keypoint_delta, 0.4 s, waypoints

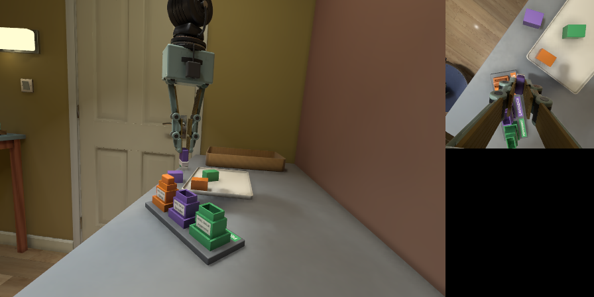R -100 83 574, 0 100 2, 91 -1 42, 17. Base. Camera 252, 1 15 99, 100 -8 0

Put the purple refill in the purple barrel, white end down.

R532496379512500491488501497 B500500500
